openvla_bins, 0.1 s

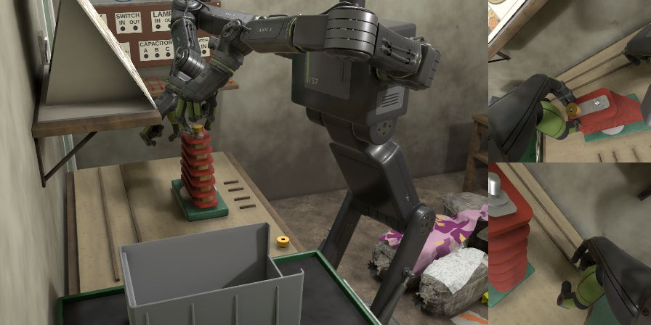R -214 -46 1405, 0 92 40, -79 25 -55, 23, tips 17 20 106, 17 73 107, 6 44 74, -10 40 66, -22 39 59. L -106 -83 1238, 2 92 40, 88 -20 42, 30, tips 15 -24 124, 24 -69 125, 6 -69 125, -10 -40 66, -21 -39 60. Base. Camera 630, -1 -92 -40

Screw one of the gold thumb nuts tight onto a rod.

128 128 128 128 128 128 62 128 128 128 128 128 128 128 128 128 128 128 128 128 128 128 128 128 128 127 88 111 80 128 128 128 128 128 128 128 128 128 128 128 128 128 128 128 128 128 128
